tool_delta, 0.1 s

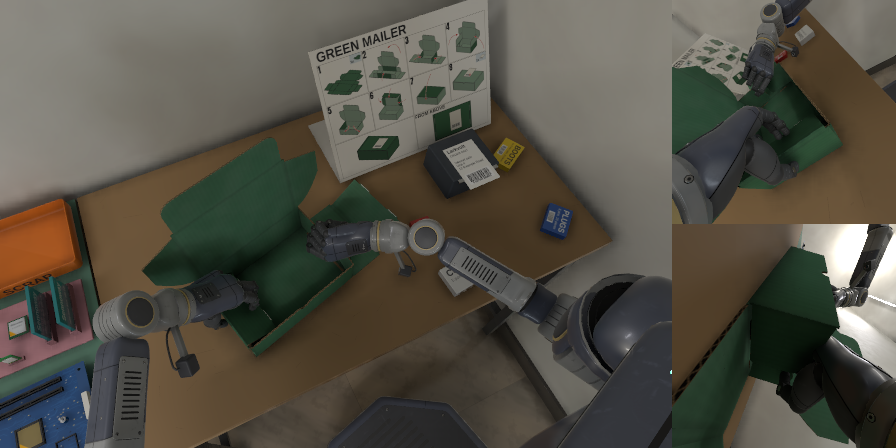R -52 824 430, -66 36 66, -73 -11 -67, 0, tips 16 38 106, 19 51 108, 7 45 63, -10 42 56, -22 42 51. L -193 821 251, 5 100 5, -78 7 -62, 44, tips 16 -18 124, 24 -77 125, 6 -78 124, -10 -40 64, -21 -39 58. Base. Camera 883, -1 88 47, 100 1 0

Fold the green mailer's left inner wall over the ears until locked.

R510501505499497501501t505522485i505478481m500500501r500499501l501500500 L499502503503500500488t500492499i499506499m500503500r500499499l500500500 B500500500
